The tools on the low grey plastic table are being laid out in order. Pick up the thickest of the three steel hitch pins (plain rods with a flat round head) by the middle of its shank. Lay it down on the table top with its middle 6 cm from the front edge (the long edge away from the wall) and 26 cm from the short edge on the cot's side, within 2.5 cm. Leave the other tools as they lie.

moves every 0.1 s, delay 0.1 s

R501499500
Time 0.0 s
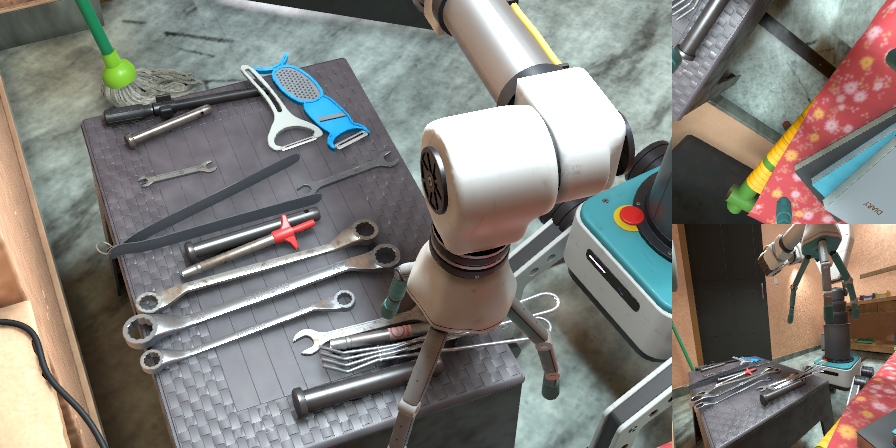C550 R526698364500600500548500412175t500404700i583548700m417548700e525630456

R504500505500501500500t500506500i495497500m505497500
R508503512500503500500t500512500i490494500m510494500
R514507523500505500500t500512500i490494500m510494500
R520510533500507500500t500511500i491495500m509495500
R525514542500509500500t500511500i490495500m510495500
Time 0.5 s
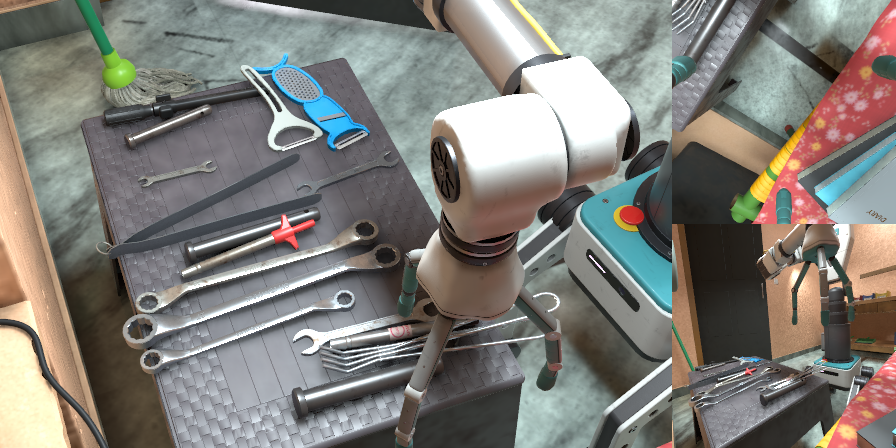C550 R529700369500600500545500410154t500417700i572542700m427542700e524633460

R528518547500511500500t500511500i491495500m510495500
R529522550501512500500t500511500i491495500m509495500
R530526550501512500500t500511500i491494500m509494500
R529530549501512500500t500511500i491494500m509494500
R528534547501512500500t500511500i490494500m510494500
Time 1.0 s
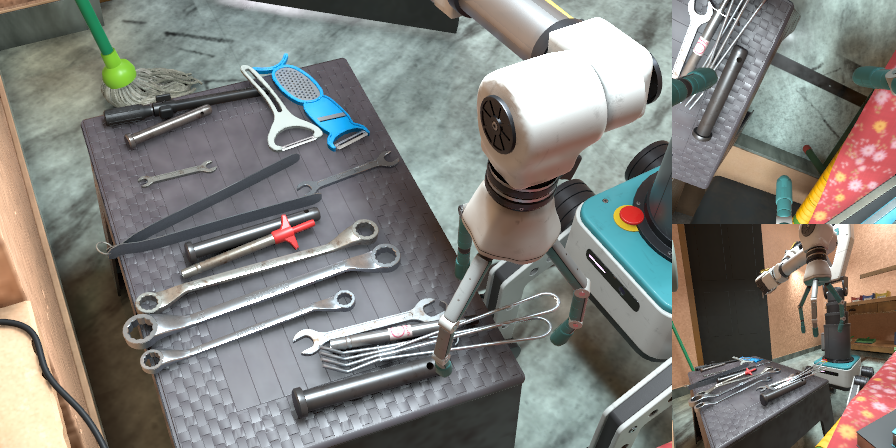C550 R541710390500600499529499404119t500435700i558533700m442533700e523646478

R526538544501512500500t500504500i495497500m505497500
R525542540500511500500t500515499i481489499m519489499
R520543534500510500500t500501500i498499500m502499500e513519534
R516542527500509500500t500510499i488493499m512493499
R511535518500508500500t500494500i507505500m492505500
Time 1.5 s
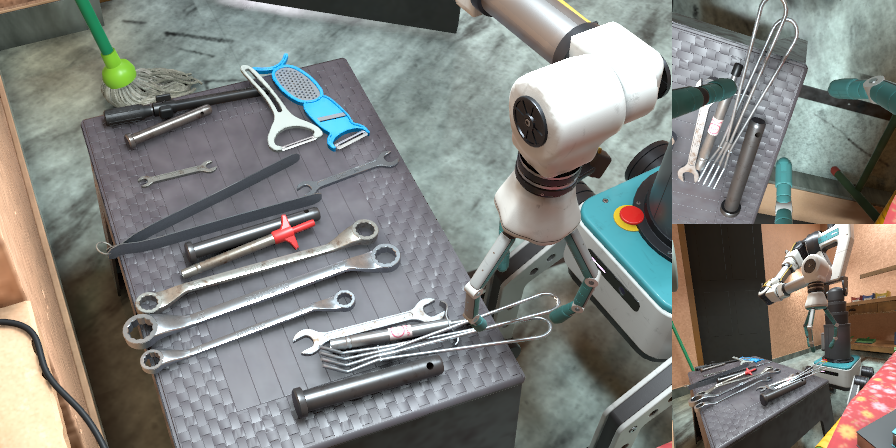C550 R551728409500600500511500401089t500448700i543525700m457525700e529658496

R508527512500506500500
R504517506500504500500i508505500m492505500
R503509503
hold
hold
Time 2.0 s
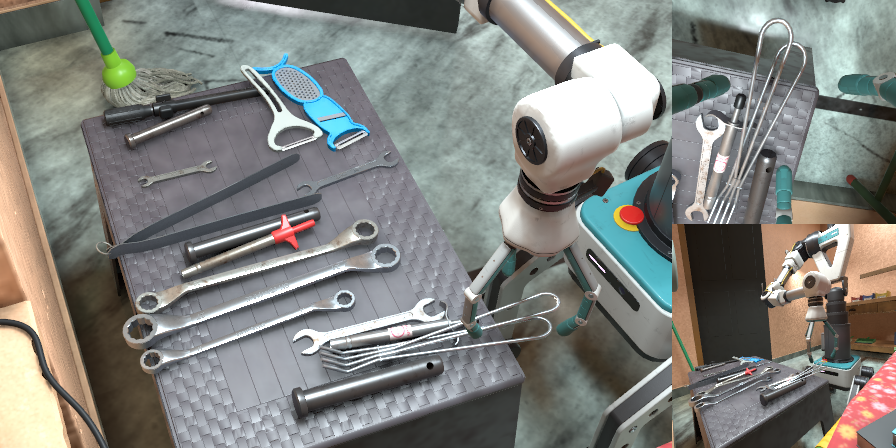C550 R554737413500600500504500400100t500444699i549528699m451528699e533662502

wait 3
R500498499
hold
R501498499
hold
hold
R501502500
R501516502
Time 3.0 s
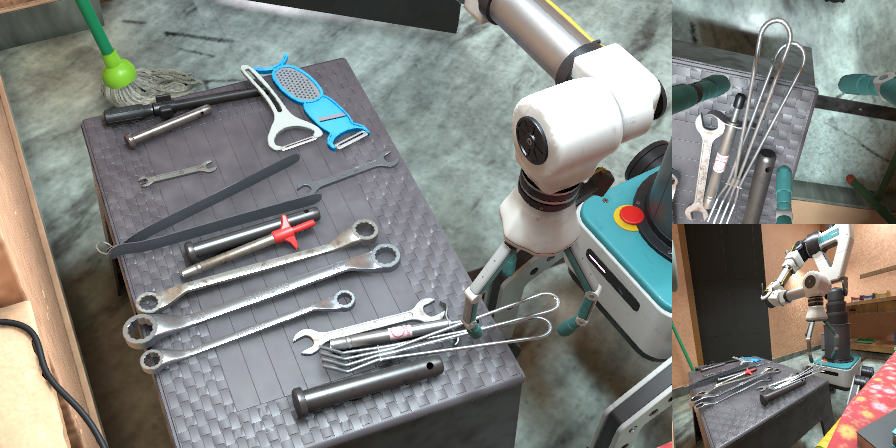C550 R554737413500600500504500400100t500444699i549528699m451528699e533662502

R501532503501499501500
R501539504
R501537503
R501527504
R500518506
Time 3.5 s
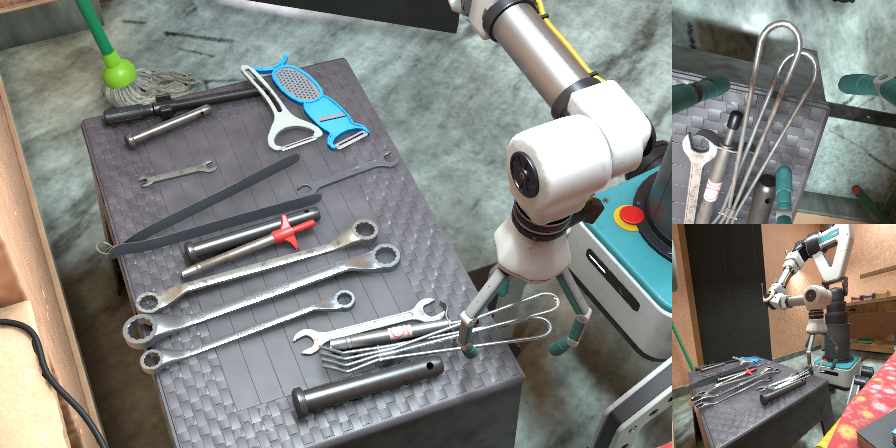C550 R554751414499600501505501400100t500444699i549528699m451528699e537664502

R499508510
R498501514
R498497516
R498496516
R499497510
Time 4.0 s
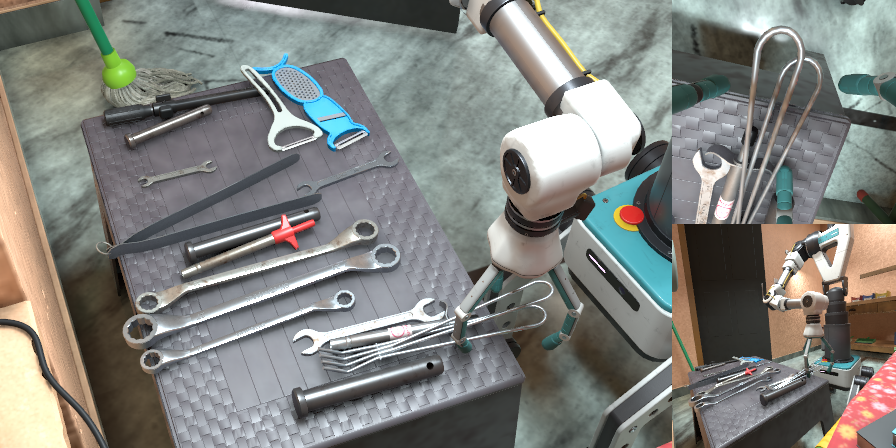C550 R553754419499600500505500400100t500444699i549528699m451529699e537665507

R500498505
hold
Rm500499500
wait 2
R501494498e495496499
R501487496
